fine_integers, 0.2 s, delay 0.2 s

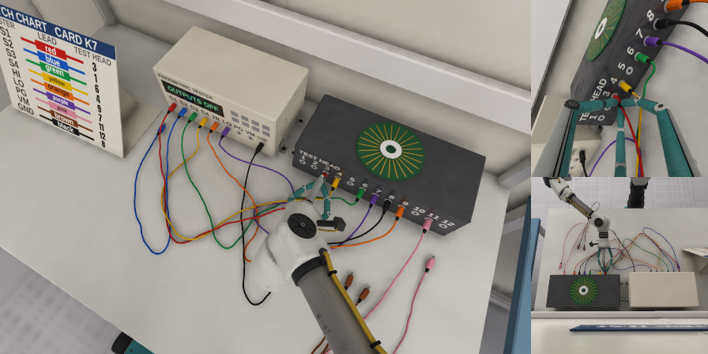R 729 -258 58, 86 0 -51, -51 1 -86, 6, tips 0 -10 197, 6 6 199, -8 8 199. Base. Camera 386 -288 724, 40 21 -89, 47 -88 0
72884,-25774,5817,-15879,15989,-9010,628,0,-951,19744,584,576,19877,-782,760,19913,0,0,0

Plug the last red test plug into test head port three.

74008,-25977,6226,-15751,15940,-9223,0,0,-509,19578,-470,-273,19451,422,-310,19421,9,10,1
